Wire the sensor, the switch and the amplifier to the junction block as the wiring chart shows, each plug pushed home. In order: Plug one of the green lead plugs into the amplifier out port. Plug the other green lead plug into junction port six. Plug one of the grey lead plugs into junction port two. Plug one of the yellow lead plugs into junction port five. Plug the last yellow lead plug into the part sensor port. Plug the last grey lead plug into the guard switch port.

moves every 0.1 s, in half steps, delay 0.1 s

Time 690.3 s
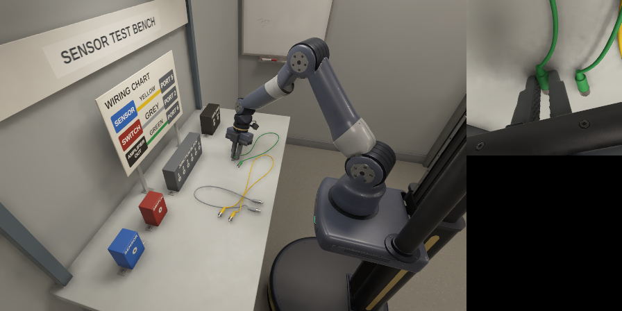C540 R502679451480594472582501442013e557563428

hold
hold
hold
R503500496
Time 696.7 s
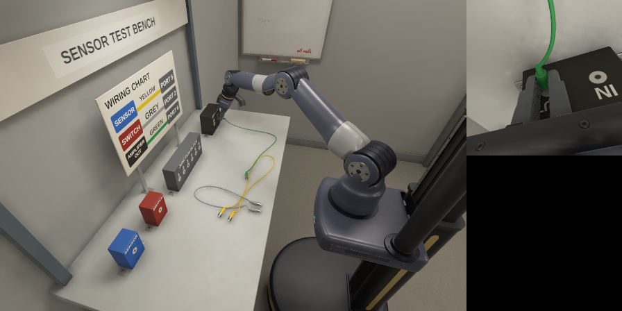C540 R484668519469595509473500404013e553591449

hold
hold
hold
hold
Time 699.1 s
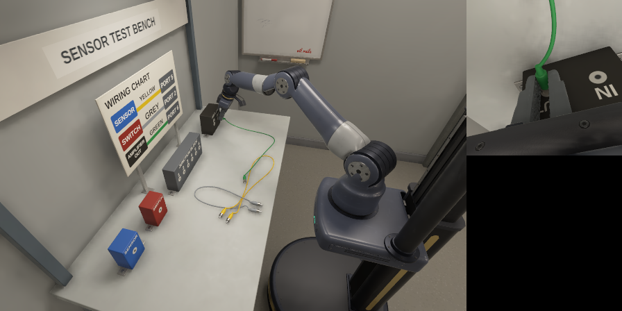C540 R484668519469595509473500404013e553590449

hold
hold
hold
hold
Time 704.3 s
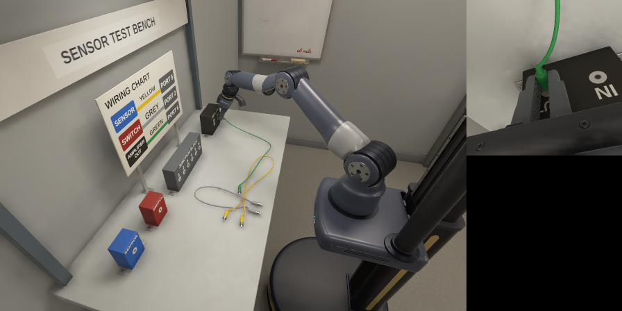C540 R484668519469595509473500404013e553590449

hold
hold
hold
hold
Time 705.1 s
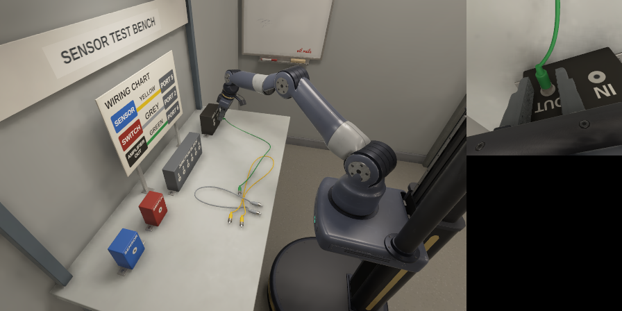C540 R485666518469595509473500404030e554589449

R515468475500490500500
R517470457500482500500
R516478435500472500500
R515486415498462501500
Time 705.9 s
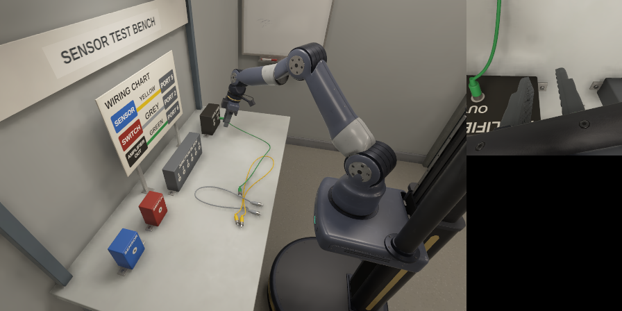C540 R491660487468595493522501402030e560566435

R520500396498452501500
R520500398498452501500
R519500398498452501500
R520500398497452499500
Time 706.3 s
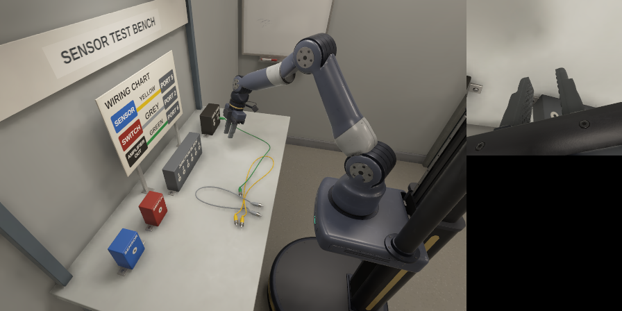C540 R495661467472594483552501415030e562560428

R520500398497452499500
R520500398498450501500
R519500400500452500500
R520500398500452500500
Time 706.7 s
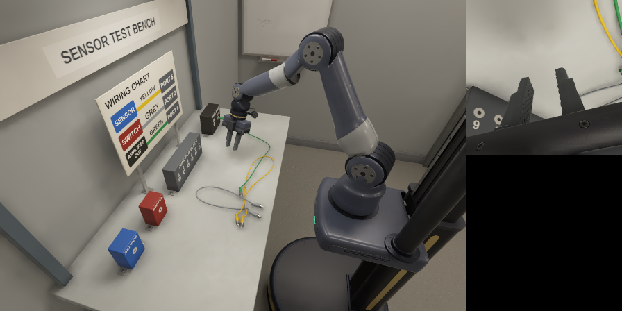C540 R499661445480594474579500439030e563555419

R520500398498452501500
R522500401497452499500
R523500403497452499500
R519500414498458501500
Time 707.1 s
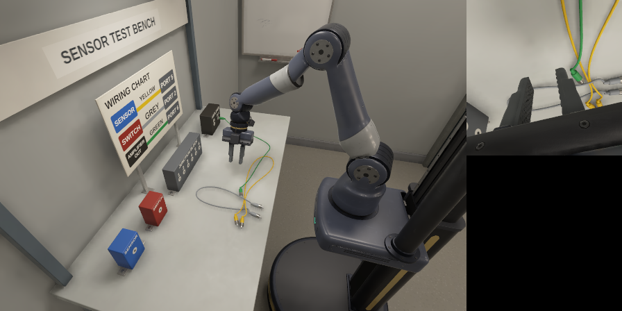C540 R503662422491594468596500473030e563550410

R515500429498466501500
R512498450498476501500
R508498470500484500500
R503500488
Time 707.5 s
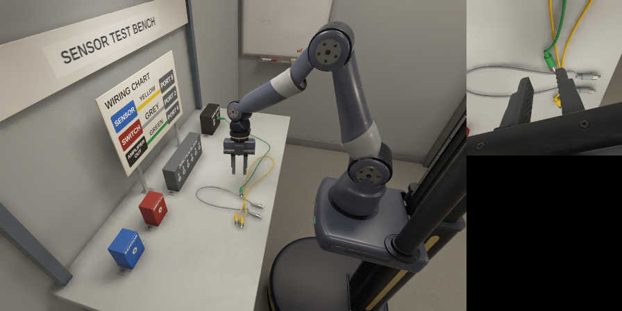C540 R506662408498594466600500495030e563548403

R503500496
hold
hold
hold
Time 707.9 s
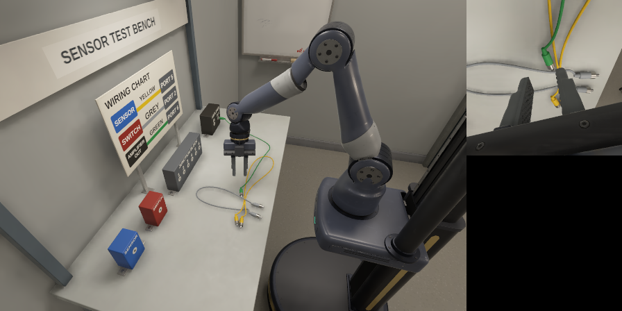C540 R507662407499594466600500497030e563548402

hold
R499500503
hold
hold
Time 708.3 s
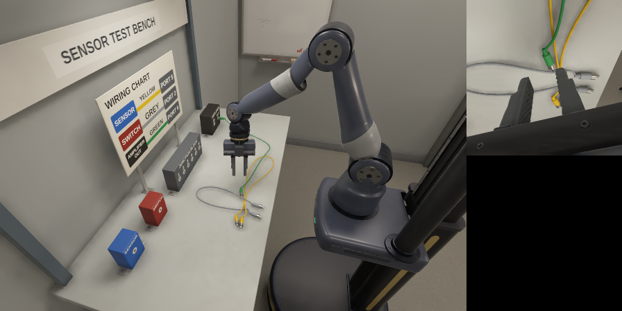C540 R506662408499594466600500497030e563548402

hold
hold
hold
hold
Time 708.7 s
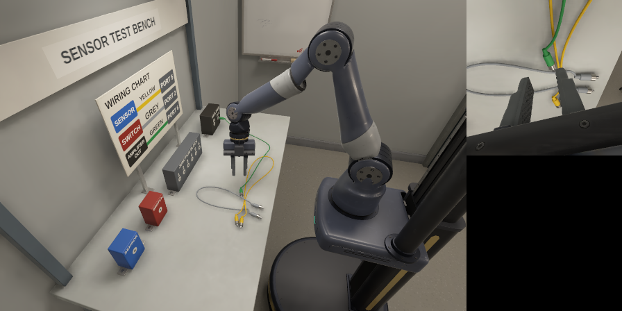C540 R506662408499594466600500497030e563548402

hold
hold
hold
hold
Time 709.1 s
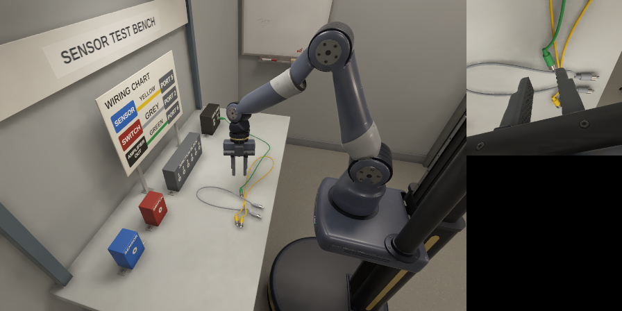C540 R506662408499594466600500497030e563548402

hold
hold
hold
hold
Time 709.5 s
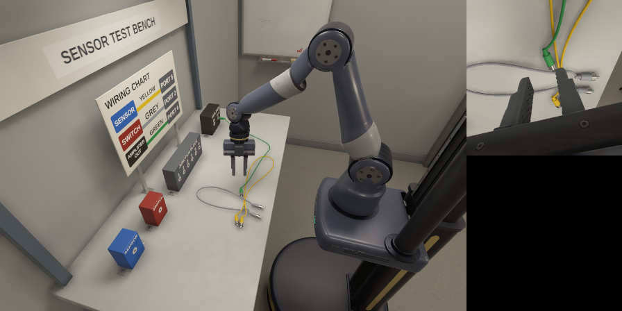C540 R506662408499594466600500497030e563548402

hold
hold
hold
hold
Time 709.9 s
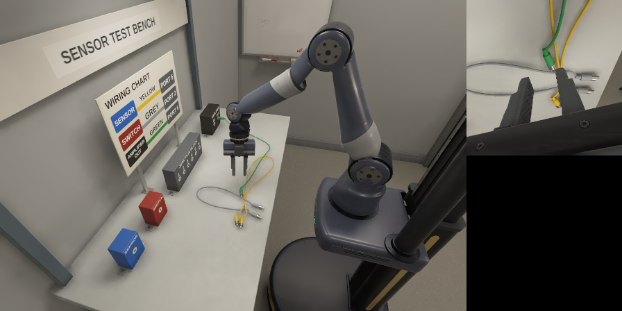C540 R506662408499594466600500497030e563548402

hold
hold
hold
hold
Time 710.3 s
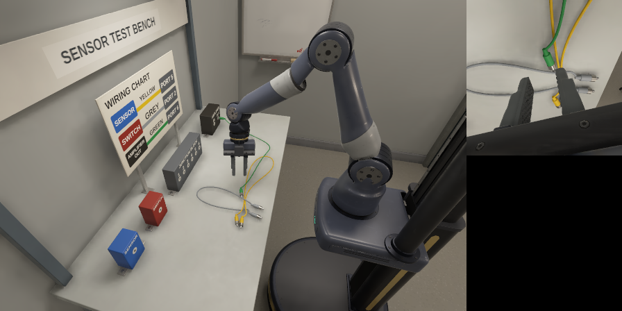C540 R506662408499594466600500497030e563548402

hold
hold
hold
hold
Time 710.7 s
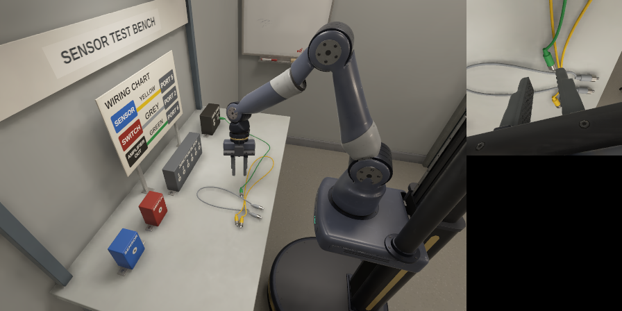C540 R506662408499594466600500497030e563548402

hold
hold
hold
hold
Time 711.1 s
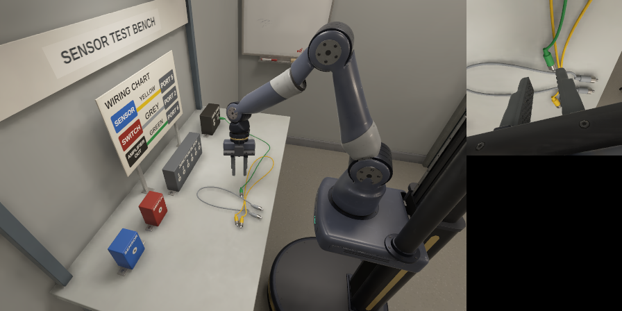C540 R506662408499594466600500497030e563548402

hold
hold
hold
hold
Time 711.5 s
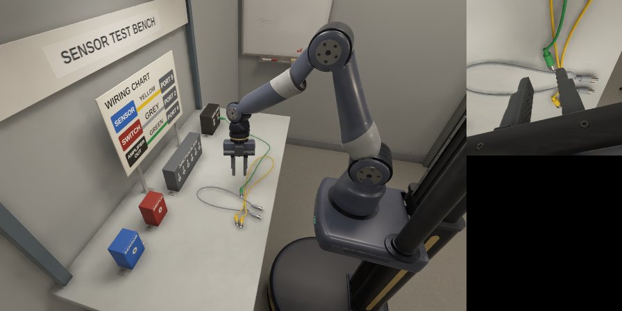C540 R506662408499594466600500497030e563548402

hold
hold
hold
hold
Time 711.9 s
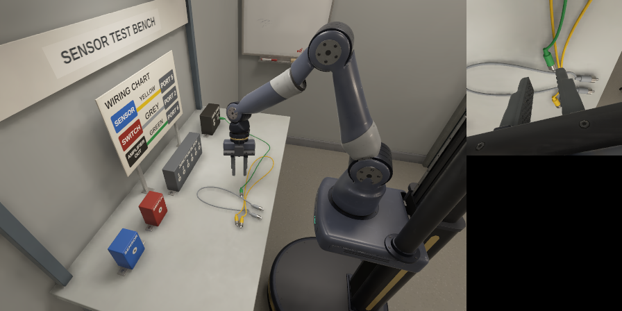C540 R506662408499594466600500497030e563548402

hold
hold
hold
hold
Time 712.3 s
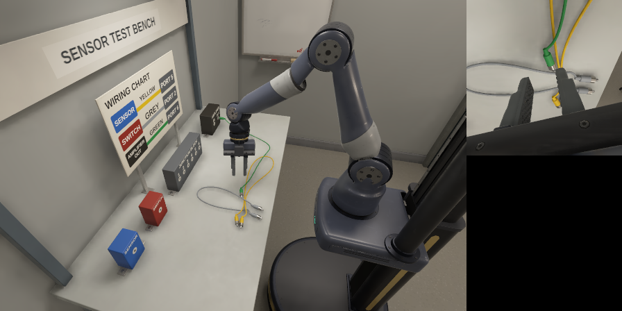C540 R506662408499594466600500497030e563548402

hold
hold
hold
hold
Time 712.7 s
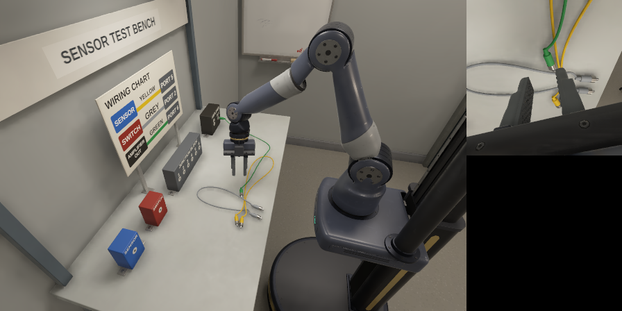C540 R506662408499594466600500497030e563548402

hold
hold
hold
hold
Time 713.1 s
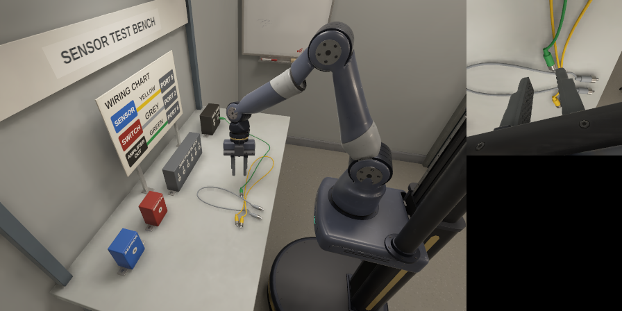C540 R506662408499594466600500497030e563548402

hold
hold
hold
hold
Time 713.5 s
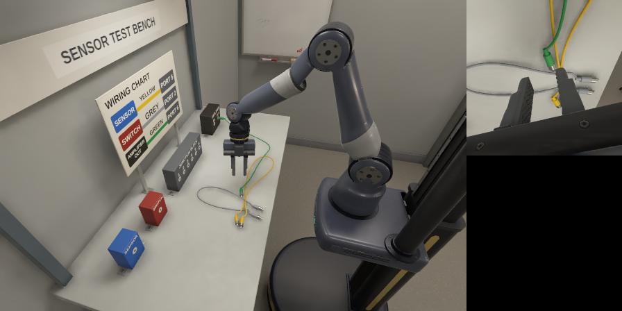C540 R506662408499594466600500497030e563548402

hold
hold
hold
hold
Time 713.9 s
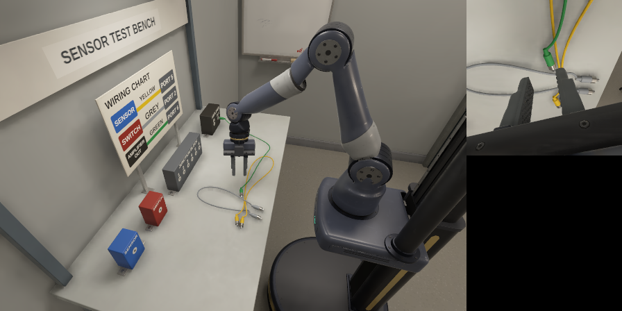C540 R506662408499594466600500497030e563548402

hold
hold
hold
hold
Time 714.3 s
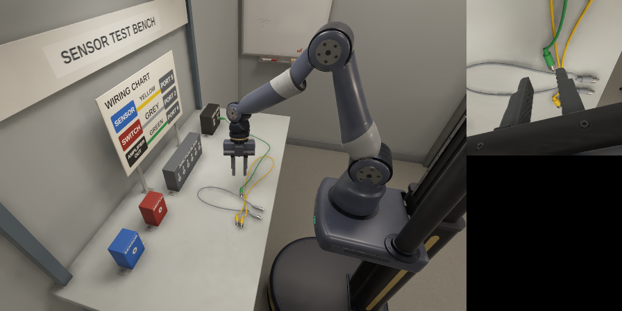C540 R506662408499594466600500497030e563548402

hold
hold
hold
hold
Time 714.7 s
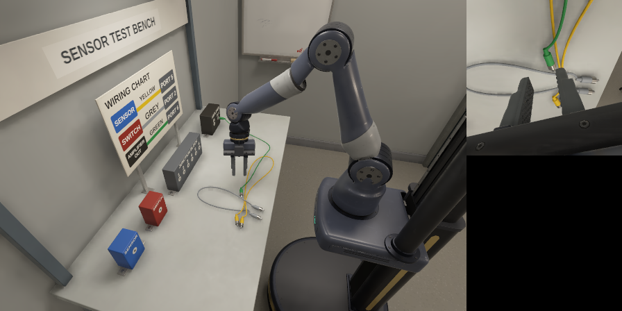C540 R506662408499594466600500497030e563548402

hold
hold
hold
R503516492500498500495
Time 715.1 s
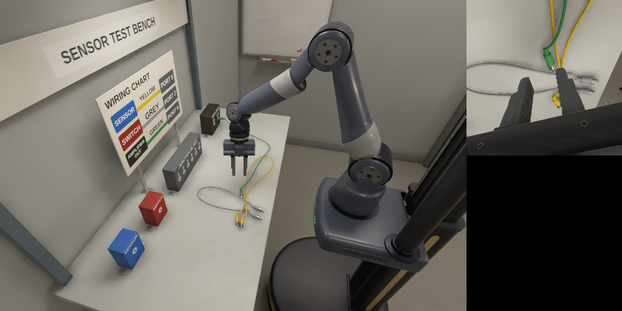C540 R506662408499594466600500497030e563548402

R503532483500496500492
R504548476500494500500
R506558471498494501500
R505556478498496501500
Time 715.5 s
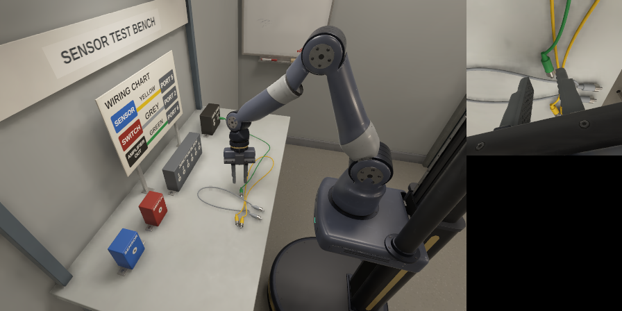C540 R507672403500594466600500501024e557552403

R504546489500496500500
R501528497
R500514500
R501508502
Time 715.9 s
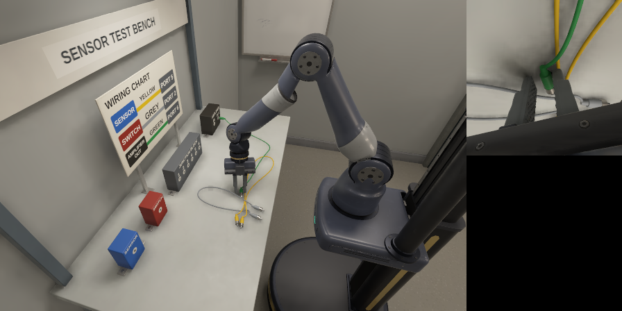C540 R507678401501594466600500503022e553555404

R501508502500500500478
hold
hold
hold
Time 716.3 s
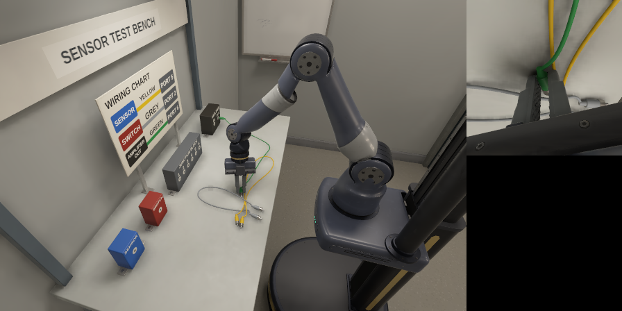C540 R508678401502594465600499503012e553555404

R496506500
hold
hold
hold
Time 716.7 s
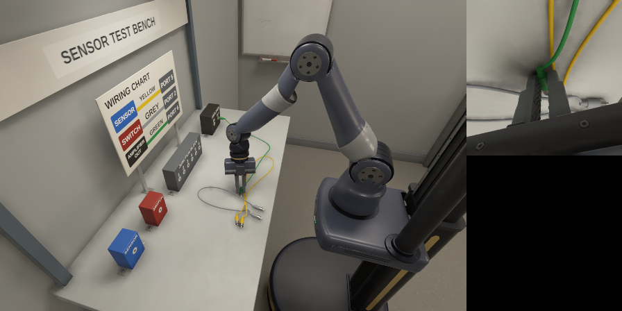C540 R508678401503594466600498503011e553555404

hold
hold
hold
hold
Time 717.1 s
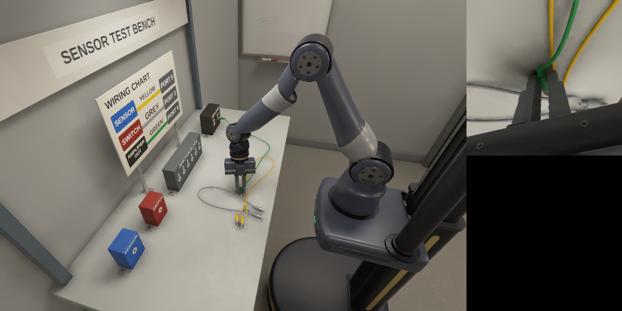C540 R508678401503594466600498503011e553555404

hold
hold
hold
hold
